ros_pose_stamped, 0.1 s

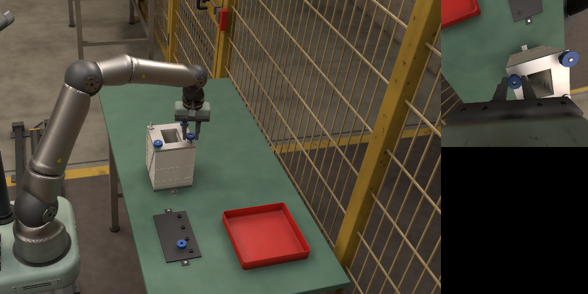R 536 212 206, 0 0 -100, -98 21 0, 29. Base. Camera 104 -1162 1281, 29 74 -61, 95 -30 10
pose: {position: {x: 0.5362, y: 0.2124, z: 0.2064}, orientation: {x: -0.629, y: 0.778, z: -0.001, w: 0.002}}
gripper: {position: 0.0287}
base: {forward: 0.0000, left: 0.0000, turn_left: 0.000}

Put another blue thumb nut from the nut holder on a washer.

pose: {position: {x: 0.5363, y: 0.2124, z: 0.2044}, orientation: {x: -0.426, y: 0.905, z: 0.002, w: -0.001}}
gripper: {position: 0.0000}
base: {forward: 0.0000, left: 0.0002, turn_left: 0.000}
